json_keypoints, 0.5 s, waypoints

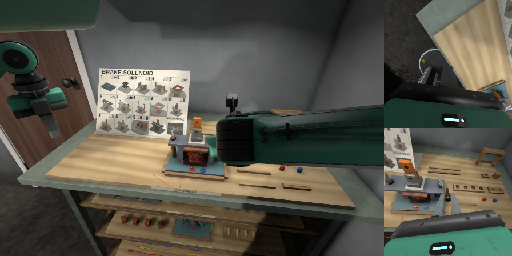R 344 -317 155, 79 -18 -59, -3 -97 25, 14. L 377 194 178, 1 0 -100, 64 -77 1, 0. Base. Camera -66 -195 448, 86 -2 -50, -3 -100 0
{"right": {"points": [249.1, -295.0, 226.1, 344.2, -300.1, 151.0, 343.1, -333.1, 159.6]}, "left": {"points": [376.6, 194.2, 298.1, 383.7, 185.9, 178.1, 371.0, 201.3, 178.0]}, "base": [0.0, 0.0, 0.000]}

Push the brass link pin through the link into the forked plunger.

{"right": {"points": [195.8, -199.5, 196.2, 309.7, -209.1, 158.5, 306.6, -228.8, 159.4]}, "left": {"points": [376.3, 194.5, 298.0, 383.5, 186.3, 178.1, 370.8, 201.7, 177.9]}, "base": [0.0, -0.1, 0.000]}
